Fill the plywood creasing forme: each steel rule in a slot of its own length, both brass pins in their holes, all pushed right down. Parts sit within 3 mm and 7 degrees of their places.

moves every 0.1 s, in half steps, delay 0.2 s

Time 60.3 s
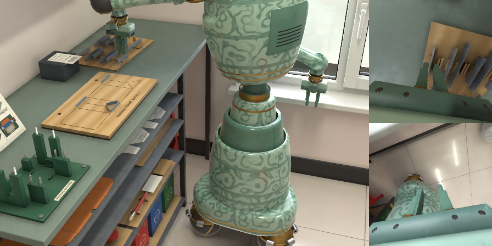C531 R644776742500600500592500460030e582686754 L433700723500600500407500538012e432622654

hold
L500520500
L500538500
L500530500
L500510500
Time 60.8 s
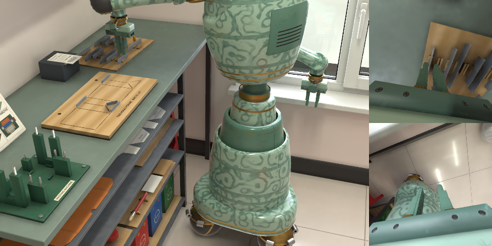C531 R645776742500600500592500460030e582686754 L433703723500600500407500538012e432623655

hold
hold
L500500500500500500488
hold
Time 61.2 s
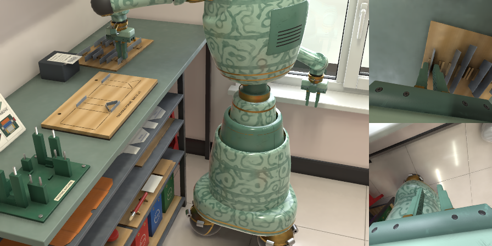C531 R645776742500600500592500460030e582686754 L433705723500600500407500538012e432624656

hold
hold
L500492498
L500466500
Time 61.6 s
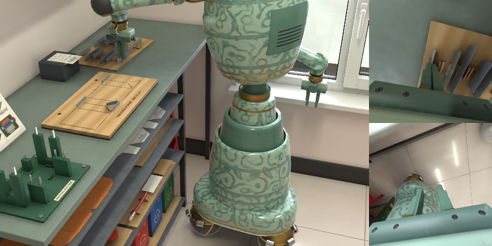C531 R645776742500600500592500460030e582686754 L433706723500600500407500538001e432624656

L500442500
L502454500
L502482498
hold
